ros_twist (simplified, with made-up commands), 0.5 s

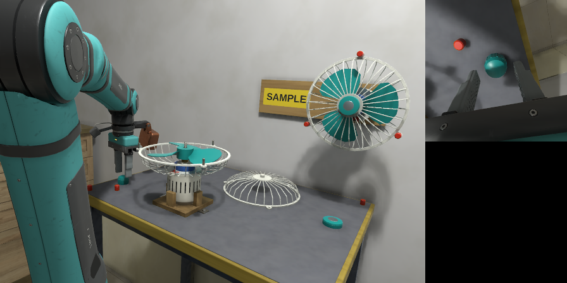R 345 248 891, 0 0 -100, 15 99 0, 50. Camera -216 -491 1185, 80 56 -20, 58 -81 6

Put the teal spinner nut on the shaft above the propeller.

twist: {linear: {x: -0.002, y: 0.000, z: -0.033}, angular: {x: 0.00, y: 0.00, z: 0.00}}
gripper: {position: 0.050}
